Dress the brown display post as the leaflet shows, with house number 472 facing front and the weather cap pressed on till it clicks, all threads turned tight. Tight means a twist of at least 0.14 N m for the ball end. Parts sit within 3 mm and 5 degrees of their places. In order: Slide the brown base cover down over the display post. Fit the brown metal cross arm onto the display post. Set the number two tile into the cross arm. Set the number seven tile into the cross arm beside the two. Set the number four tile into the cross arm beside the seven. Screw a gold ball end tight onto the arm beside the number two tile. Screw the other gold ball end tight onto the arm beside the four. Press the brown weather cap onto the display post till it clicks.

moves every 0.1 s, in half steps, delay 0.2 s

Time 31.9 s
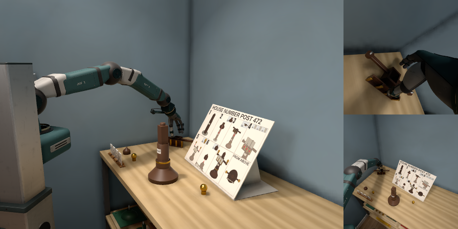C511 R506595608513599493550500587080t515499624i521594625m504594626e435507524

R501510498
R502522496
R501534498
R501540498
R501536498
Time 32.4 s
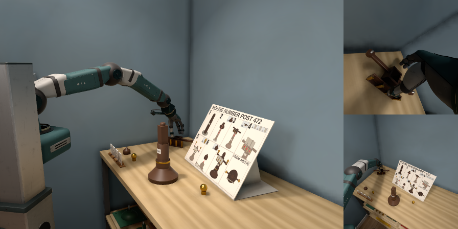C511 R506597607513599493550500587080t515500624i521594625m504594626e435508524

R501528498
R500514500
hold
hold
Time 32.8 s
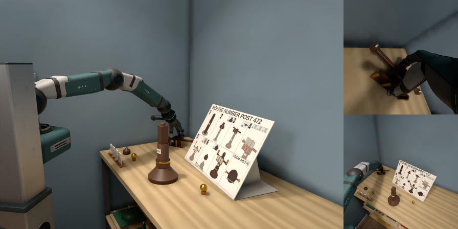C511 R506604607513599493550500587080t515500624i521594625m504594626e436513524

hold
Rt500505500i500495500m500496500
hold
Rt500505500i500495500m500495500
Rt500505500i500495500m500495500
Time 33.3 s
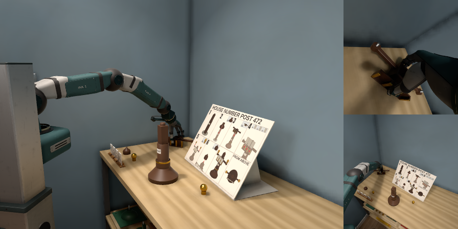C511 R506605607513599493550500587075t516502624i521592625m504592626e436514524

Rt500505500i500495500m500495500
Rt500504500i500495500m500495500
Rt500504500i500495500m500495500
Rt500499500i500495500m500495500
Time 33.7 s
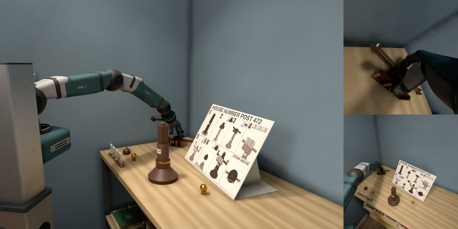C511 R506605607513599493550500587063t516508624i521585625m504586626e436514524

Ri500495500m500495500
Rt500501500i500499500m500499500
Rt500510500i500497500m500499499
Rt500517499i500493499m500497499
Rt501521498i500489499m500494499
Rt501519498
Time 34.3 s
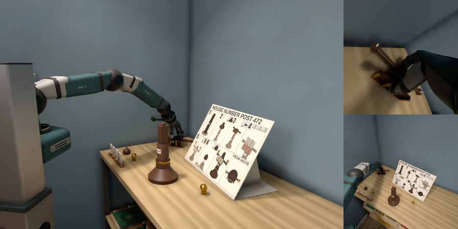C511 R506605607513599493550500587057t515509625i521581625m504582625e436514524

Rt501520498i500487499m500492499
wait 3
R499476493
R497446483
R494408466500502500500
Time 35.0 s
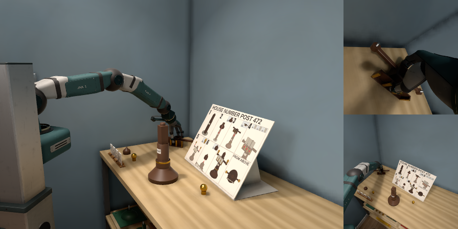C511 R506605607513599493550500587056t515510625i521580626m504581626e436514524

R492386447500504500500
R490372438500506500500
R489370435499506502500
R488372437499506502500
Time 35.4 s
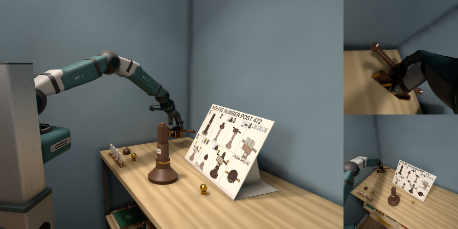C511 R505586599514599493552499586056t515510625i522580626m504581626e434496520

R489374435499506502500
R489378426499506502500
R487384416497508501500
R487398403499510502500
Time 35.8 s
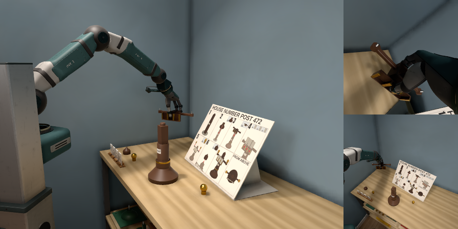C511 R502560586513599492556499583056t515510625i522580626m504581626e427473508

R484414390499512502500
R481436378499514502500
R481454369499516502500
R479474363499518502500
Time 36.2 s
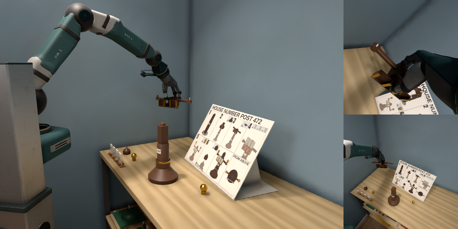C511 R499541565512599491562499579056t515510625i522580626m504581626e417457493

R481486360497520501500
R479494359497520501500
R481498360497522501500
R480500357499526502500t502520497i499488498
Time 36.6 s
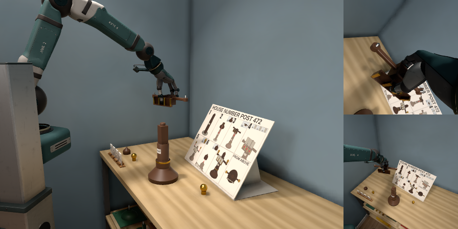C511 R494536537511599490572499570056t515510625i522580626m504581626e405447478

R482502358499526502500
R482510362497526501500
R484522377497524501500
R492538420498516499500
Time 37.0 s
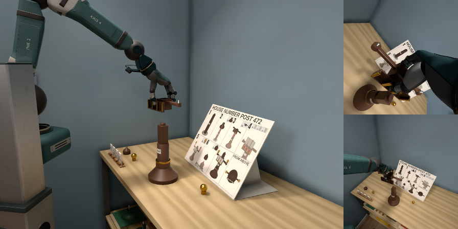C511 R490537509509599488583499556055t516510624i521580625m504581626e393443467

R500548464
R503536488499502502500
hold
hold
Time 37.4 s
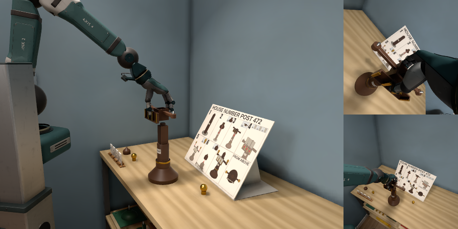C511 R488545496508599487588499548055t516510624i521580625m504581626e390442464

hold
hold
hold
R501498498
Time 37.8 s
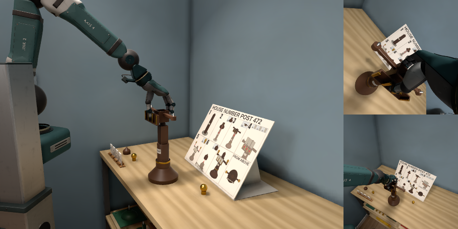C511 R488546496507599487588500547055t516510624i521580625m504581626e391442464

R503496499t500520498
R502498501500500500500
hold
hold
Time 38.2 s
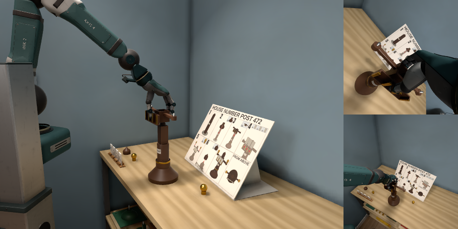C511 R488545496507599487588500547055t516510624i521580625m504581626e392442464

hold
R503506499498498499500
R504514497
R503518499498498499500
R502520501
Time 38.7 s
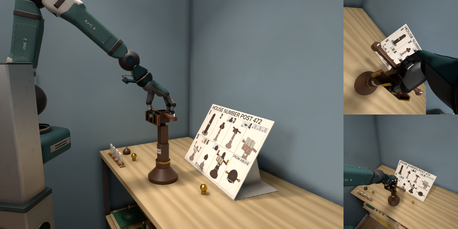C511 R489547496508599486588500548055t516510624i521580625m504581626e392443465

R500524500
R500530500t499520498m501493499
R500544500
R500556500
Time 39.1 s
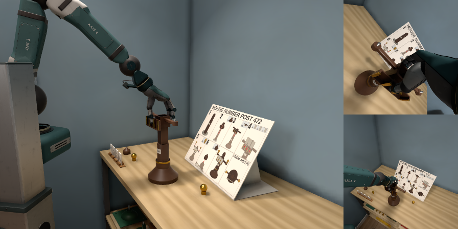C511 R489552495508599486587500549055t516510624i521580625m504581626e395443466

R500558500
R500552500
R498538499
R500522500
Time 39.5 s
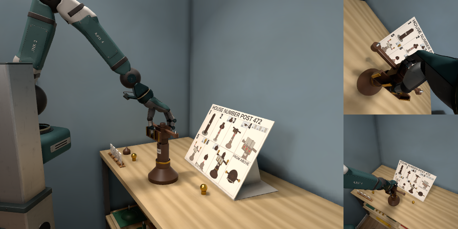C511 R489562495508599486587500549056t515510624i521580625m505581626e403445468

R500508500
hold
hold
hold
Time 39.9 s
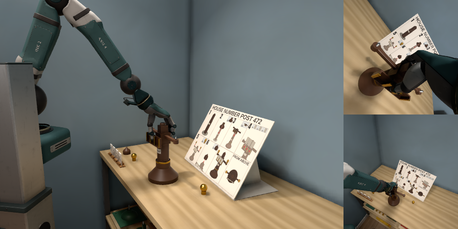C511 R489567495508599486587500549056t515510624i521580625m505581626e408447469

R500500500t501515499i500491499m500495499
Rt500505500i500497500m500498500
Rt500499500i500501500m500501500
Rt500497500i500503500m500503500
Rt500495500i500505500m500505500
Rt500491500i500511500m500511500
Rt500495500i500509500m500508500
Ri500505500
Rt500501500m500501499
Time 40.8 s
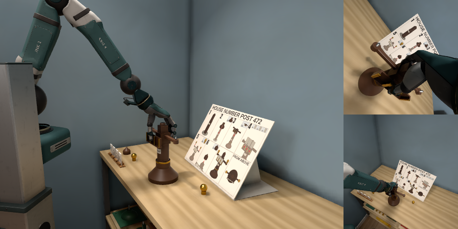C511 R489567495508599486587500549073t515501625i521590626m504590626e408447469

hold
R500496500
R500476500
R498448504
R492414516500496500500
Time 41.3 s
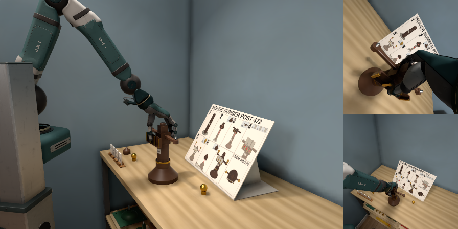C511 R489567495508599486587500549075t515502625i521592626m504592625e408447469

R490396524500494500500
R497416505500498500500
R507450481499504502500
R510480480499506502500
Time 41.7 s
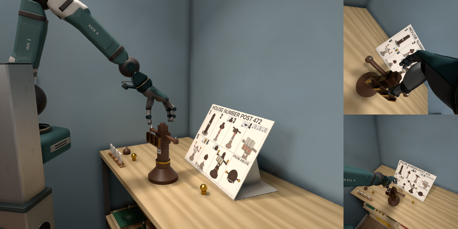C511 R488549498509599486586499551075t515502625i521592626m504592625e396443466

R504494491
hold
hold
hold
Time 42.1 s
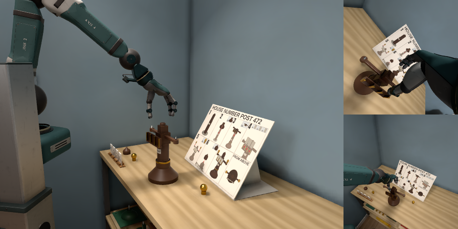C511 R489545495508599486587500549075t515502625i521592626m504592625e392442464

Rt500499500i499502500m500494499
Rt500494500i497506500m500474491
Rt500490499i495510499m501460474
Rt500489499i495510499m501462460
Rt501492499i498507499m499480463
